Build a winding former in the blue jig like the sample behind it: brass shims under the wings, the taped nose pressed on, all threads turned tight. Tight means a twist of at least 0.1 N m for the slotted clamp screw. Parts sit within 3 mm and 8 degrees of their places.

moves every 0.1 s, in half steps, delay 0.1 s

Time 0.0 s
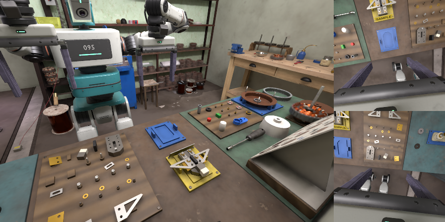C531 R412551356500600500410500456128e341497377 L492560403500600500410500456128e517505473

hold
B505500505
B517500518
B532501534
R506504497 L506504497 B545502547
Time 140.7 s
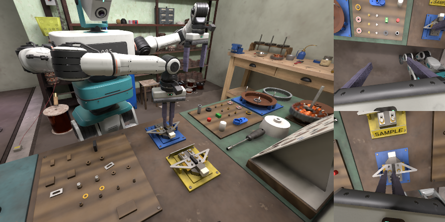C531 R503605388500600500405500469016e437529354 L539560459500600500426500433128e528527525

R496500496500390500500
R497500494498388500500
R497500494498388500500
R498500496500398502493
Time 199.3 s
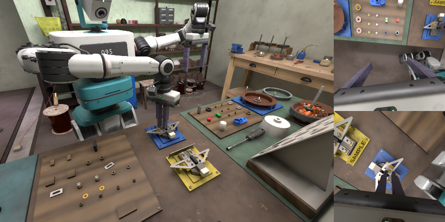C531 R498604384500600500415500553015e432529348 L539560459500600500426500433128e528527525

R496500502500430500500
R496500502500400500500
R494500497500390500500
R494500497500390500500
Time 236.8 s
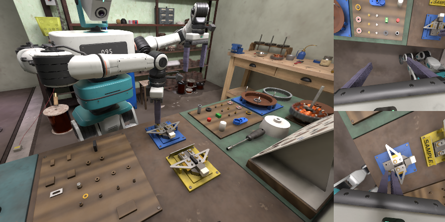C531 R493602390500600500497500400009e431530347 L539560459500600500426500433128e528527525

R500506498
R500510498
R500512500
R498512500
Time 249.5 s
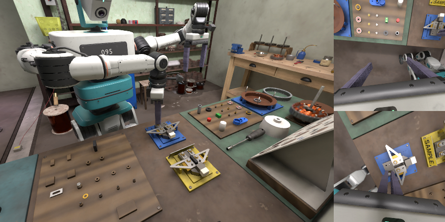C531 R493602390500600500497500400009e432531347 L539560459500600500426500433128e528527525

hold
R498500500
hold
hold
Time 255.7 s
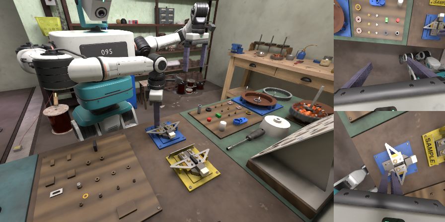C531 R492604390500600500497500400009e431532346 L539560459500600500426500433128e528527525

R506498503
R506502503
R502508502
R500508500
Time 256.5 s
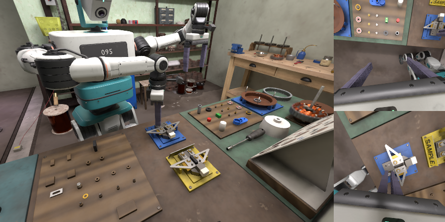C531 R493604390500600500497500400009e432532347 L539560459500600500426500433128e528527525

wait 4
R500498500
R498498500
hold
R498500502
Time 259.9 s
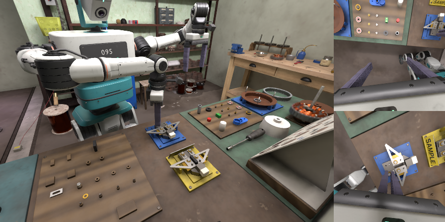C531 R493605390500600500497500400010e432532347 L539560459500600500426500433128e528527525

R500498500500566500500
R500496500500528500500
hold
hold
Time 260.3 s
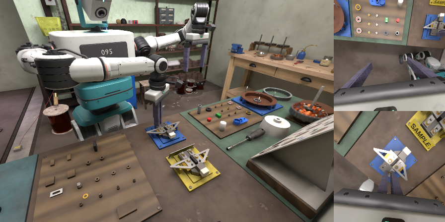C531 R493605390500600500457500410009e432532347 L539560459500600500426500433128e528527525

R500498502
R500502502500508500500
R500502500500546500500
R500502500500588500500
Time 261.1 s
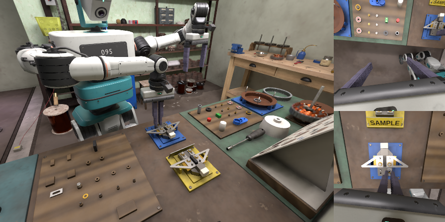C531 R492605390500600499403500474009e432531347 L539560459500600500426500433128e528527525

R500502502500612500500
R502502502500612500500
R502502502500610500500e500488502
R502502502502610500500
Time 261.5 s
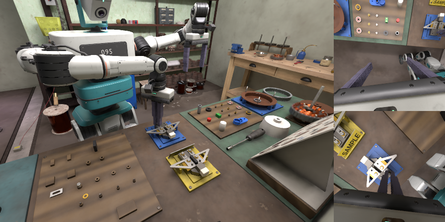C531 R492605390500600499416500555009e432530347 L539560459500600500426500433128e528527525

R502502502502610498500
R502502500500610498500
R502502500500610500500
R502502500500612500500
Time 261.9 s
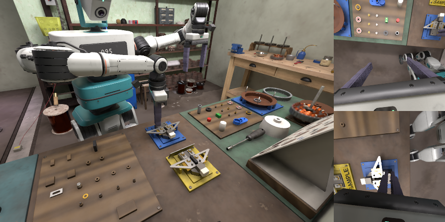C531 R492605390500600500484500599009e432528347 L539560459500600500426500433128e528527525

R502502500500612498500
R502502500500610498500
R502500500500610500500
R502500500500610500500e501482506
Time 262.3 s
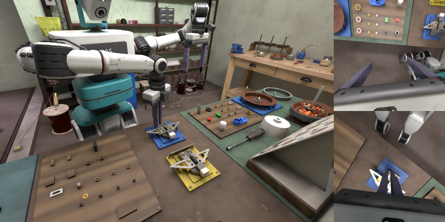C531 R492605390500600500563500578009e432526348 L539560459500600500426500433128e528527525

R502500500500610500500
R502500500500604500506
R502500500500564498500
R502500500500512498500
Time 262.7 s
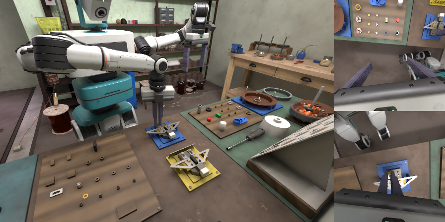C531 R492605390500600500599500512009e432523349 L539560459500600500426500433128e528527525

R502500500500456500500
R502500500500414500500
R498502498500394500500
R498500498500390500500
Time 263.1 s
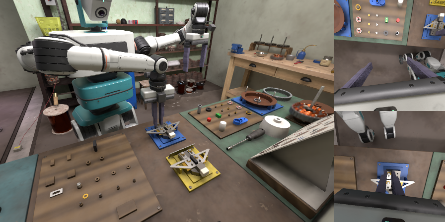C531 R493605390500600500586500550015e432524348 L539560459500600500426500433128e528527525

R500500500500390500500
R500500500500390500500
R500500500500388500500
R500500500500388500500
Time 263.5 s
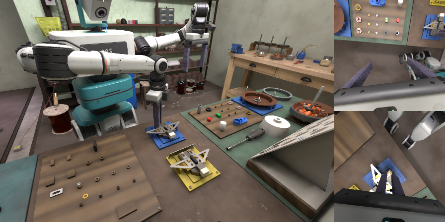C531 R493605390500600500521500598015e432527348 L539560459500600500426500433128e528527525

R500500500500390498500
R500500500500390498500
R500500500500390500500
R500500500500390502500
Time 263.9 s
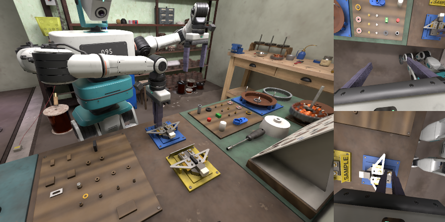C531 R493605390500600500441500581015e431529347 L539560459500600500426500433128e528527525

R500500500500390500500
R500500500500390500500
R500502500500390500500
R500502500500388500500
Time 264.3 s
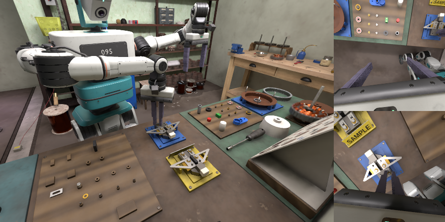C531 R493605390500600500401500510015e431531347 L539560459500600500426500433128e528527525

R500500500500388500500
R500498500500390500500
R500500500500390500500
R500500500500390500500
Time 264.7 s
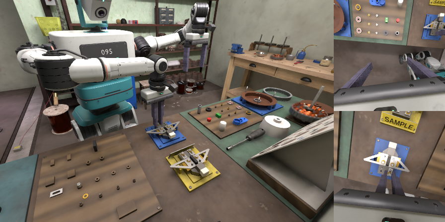C531 R493605390500600500426500433015e431532346 L539560459500600500426500433128e528527525

R500500500500390500500
R500500500500396500500
R500500500500436500500
R500500500500478500500
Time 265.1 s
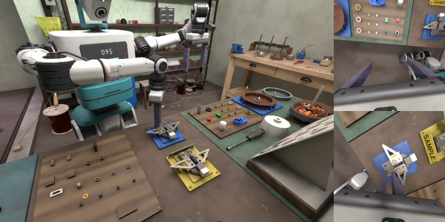C531 R493605390500600500494500400015e432534346 L539560459500600500426500433128e528527525

hold
hold
R500500500500500500493
hold
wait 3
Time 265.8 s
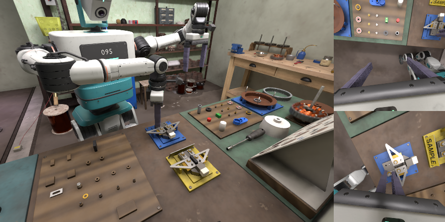C531 R493605390500600500498500400010e432534346 L539560459500600500426500433128e528527525

R500500500500500500497
R500500500500508500500
R500500500500548500500e502490502
R500500500500588500500
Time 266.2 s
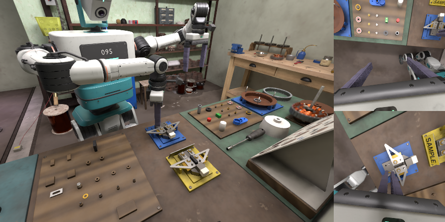C531 R493605390500600500491500400009e432534346 L539560459500600500426500433128e528527525

R500500500498606500500
R500500500500610500500
R500500500500610500500
R500500500500610500500
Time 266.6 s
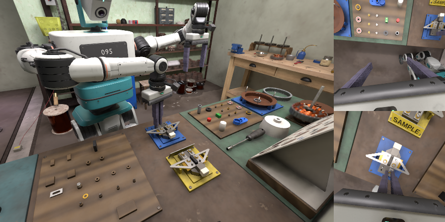C531 R492605390500600500422500437009e432532347 L539560459500600500426500433128e528527525

R500500500500612500500
R500500500500612500500
R500500500500610500500
R502500500500610500500
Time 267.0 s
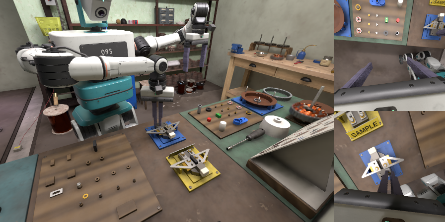C531 R492605390500600500401500516009e432531347 L539560459500600500426500433128e528527525

R502500500500612500500
R502500500500612498500
R502500500500610498500e500484502
R502500500500610500500
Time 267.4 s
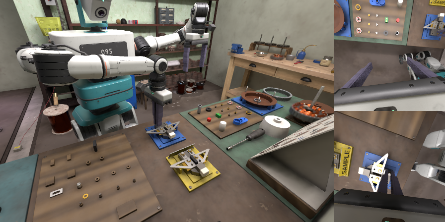C531 R492605390500600500446500584009e431530347 L539560459500600500426500433128e528527525

R502500500500610500500
R502500500500612500500
R502500500500612500500
R502500500500610500500
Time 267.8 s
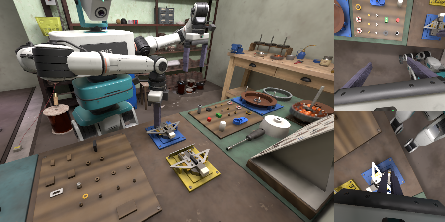C531 R492605390500600500526500597009e432527347 L539560459500600500426500433128e528527525

R502500500500610500500
R502500500500610500500
R502500500498612500500
R502500500498604500506
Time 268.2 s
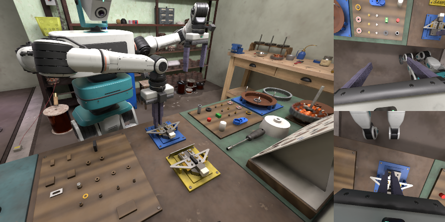C531 R492605390500600500589500546009e432525348 L539560459500600500426500433128e528527525

R502500500500562500500
R502500500500512498500
R502500500500456498500
R500500500500414500500
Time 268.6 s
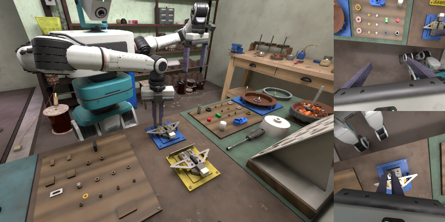C531 R493605390500600500599500516015e432523348 L539560459500600500426500433128e528527525

R498500500500396500500
R500500500500390500500
R500500500500388500500
R500500500500390500500
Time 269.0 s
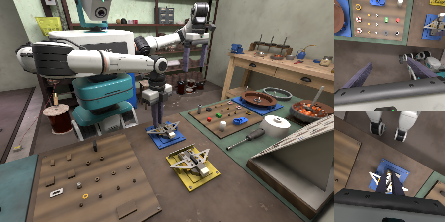C531 R493605390500600500558500581015e432526348 L539560459500600500426500433128e528527525

R498500498500390500500
R500500500500390500500
R500500500500390500500
R500500500500388500500
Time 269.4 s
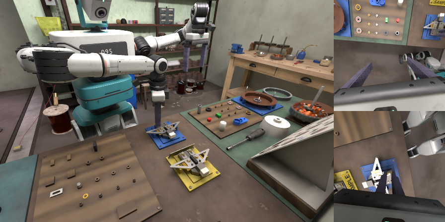C531 R493605390500600500479500598015e432528347 L539560459500600500426500433128e528527525

R500500500500388500500
R500500500500390500500
R500500500500390500500
R500500500500390500500
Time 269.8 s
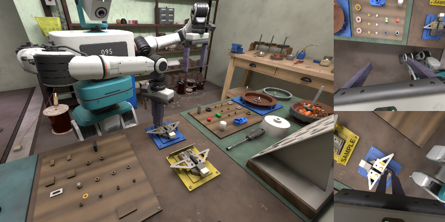C531 R493605390500600500413500550015e432530347 L539560459500600500426500433128e528527525

R500502500500390500500
R500502500500390500500
R500500500500390500500e500500500
R500498500500388500500
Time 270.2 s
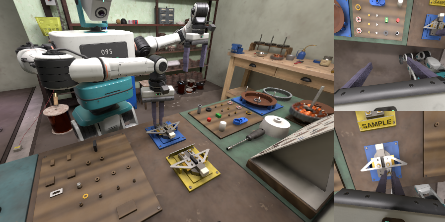C531 R492605390500600500405500469015e432532347 L539560459500600500426500433128e528527525

R500500500500388500500
R500500500500390500500
R500500500500390500500
R500500500500398500500
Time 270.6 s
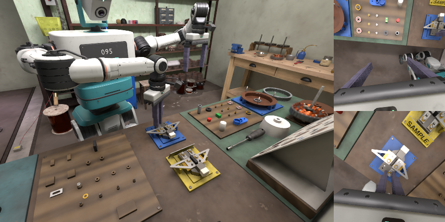C531 R493605390500600500460500409015e431533346 L539560459500600500426500433128e528527525

R500500500500436500500
hold
R500500500500496500500
hold
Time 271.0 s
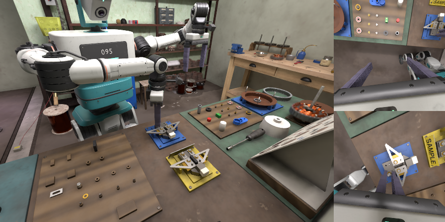C531 R493605390500600500498500400015e431533346 L539560459500600500426500433128e528527525

hold
R500500500500502500493
hold
hold
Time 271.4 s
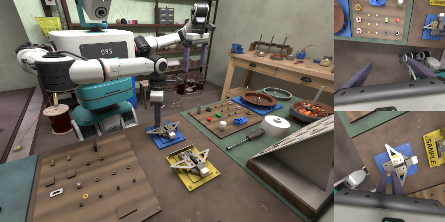C531 R493605390500600500497500400015e431533346 L539560459500600500426500433128e528527525

hold
hold
R500500500500500500497
R500500500500506500500
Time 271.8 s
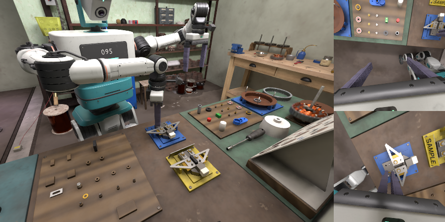C531 R493605390500600500497500400010e431533346 L539560459500600500426500433128e528527525

R500500500500546500500
R500500500500588500500
R500500500500606500500
R500500500500610500500
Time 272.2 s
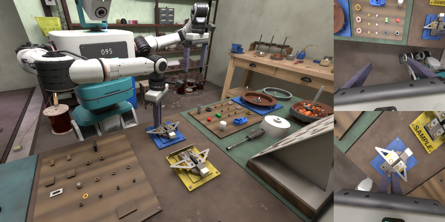C531 R493605390500600500455500411009e431533346 L539560459500600500426500433128e528527525

R500500500500612500500
R500500500500610500500e504488504
R500500502500610500500
R500500502500612500500
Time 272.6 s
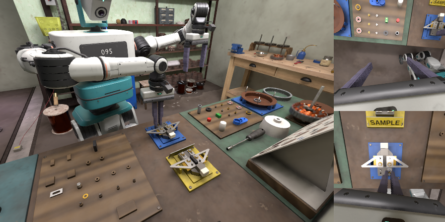C531 R492605390500600500404500474009e432531347 L539560459500600500426500433128e528527525

R500500502500610500500
R502500502500610500500
R502500502500610498500
R502500500500610498500
